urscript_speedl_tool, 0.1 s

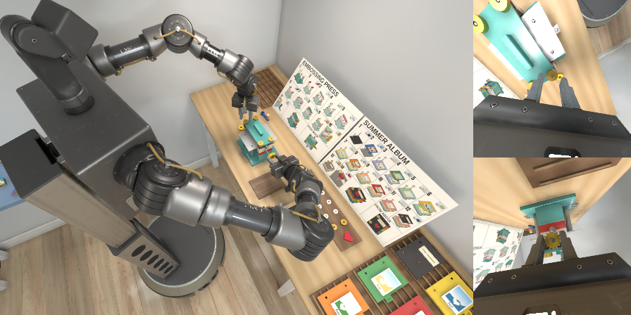R 126 923 590, -38 50 78, -90 0 -44, 30. L 11 855 769, 0 100 0, -94 0 33, 32. Base. Camera 1027, -3 84 54, 100 4 0

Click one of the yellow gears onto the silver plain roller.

speedl(in_tool([0.044, -0.001, 0.055, 0.00, 0.00, 0.00]), a=5) # right
rq_move(255) # right
speedl(in_tool([0.000, 0.000, 0.000, 0.00, 0.00, 0.00]), a=5) # left
rq_move(181) # left
set_base([0.000, 0.000, 0.00])
